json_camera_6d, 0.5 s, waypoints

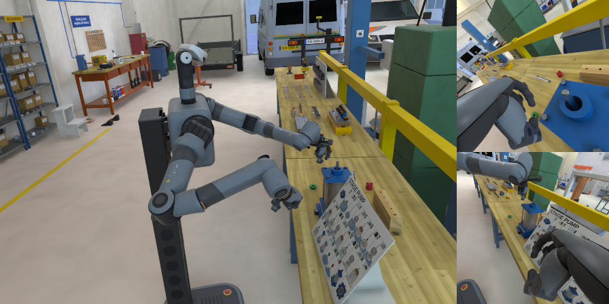R 190 196 1199, -16 72 68, 83 -27 49, 11, tips 17 28 107, 26 65 108, 6 44 75, -13 40 67. L 446 43 1585, 11 90 43, -58 41 -71, 10, tips 17 -28 108, 26 -64 109, 6 -44 75, -13 -40 67. Base. Camera 933, -7 -92 -38
{"right": {"position": [0.190, 0.196, 1.199], "rotation": [-0.532, -0.639, 0.556, 0.832, -0.270, 0.485], "gripper": 0.011, "thumb": [0.017, 0.028, 0.107], "index": [0.026, 0.065, 0.108], "middle": [0.006, 0.044, 0.075], "ring": [-0.013, 0.040, 0.067]}, "left": {"position": [0.446, 0.043, 1.585], "rotation": [0.807, 0.168, -0.566, -0.580, 0.407, -0.706], "gripper": 0.010, "thumb": [0.017, -0.028, 0.108], "index": [0.026, -0.064, 0.109], "middle": [0.006, -0.044, 0.075], "ring": [-0.013, -0.040, 0.067]}, "base": [0.000, 0.000, 0.000]}

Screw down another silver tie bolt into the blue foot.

{"right": {"position": [0.190, 0.196, 1.199], "rotation": [-0.532, -0.639, 0.556, 0.832, -0.270, 0.485], "gripper": 0.011, "thumb": [0.018, 0.027, 0.107], "index": [0.025, 0.065, 0.108], "middle": [0.006, 0.044, 0.074], "ring": [-0.013, 0.040, 0.067]}, "left": {"position": [0.454, 0.068, 1.592], "rotation": [0.807, 0.172, -0.564, -0.579, 0.417, -0.701], "gripper": 0.010, "thumb": [0.017, -0.028, 0.108], "index": [0.025, -0.065, 0.109], "middle": [0.006, -0.044, 0.076], "ring": [-0.013, -0.040, 0.067]}, "base": [0.000, 0.000, 0.000]}
